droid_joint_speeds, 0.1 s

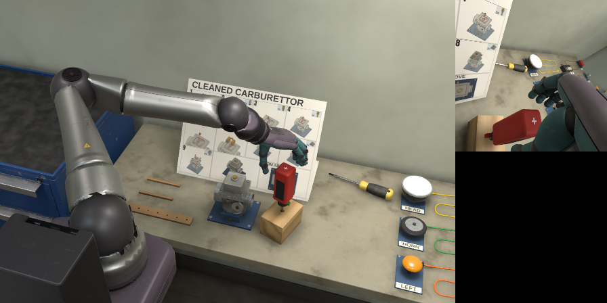R joints -36 77 -86 113 -78 -42 141, 509 -238 233, 1 -14 -99, 65 -76 11, 73, tips 15 3 124, 21 90 125, 4 91 125, -12 91 122, -28 92 108. Torso joints 809. Base. Camera -445 -399 1097, 72 23 -65, 30 -95 0

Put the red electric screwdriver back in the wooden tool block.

[-0.06, -0.04, -0.04, 0.05, -0.06, 0.00, 0.02, 0.24, 0.000, 0.000, 0.000, 0.000, 0.000, 0.000, 0.000, 0.000, 0.000, 0.000, 0.000, 0.000, 0.000, 0.000, 0.000, 0.000, 0.000, 0.000, 0.00]
